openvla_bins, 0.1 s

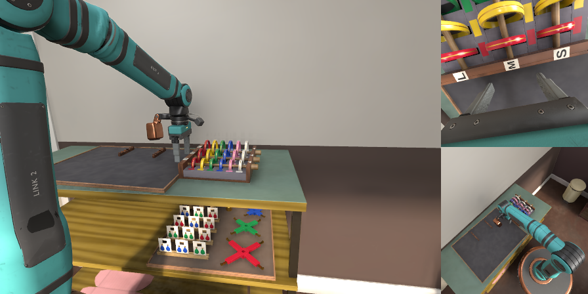R -146 30 930, 3 96 27, -22 27 -94, 90. Camera 314, -3 -96 -27

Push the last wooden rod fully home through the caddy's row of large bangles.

130 131 128 128 128 128 208
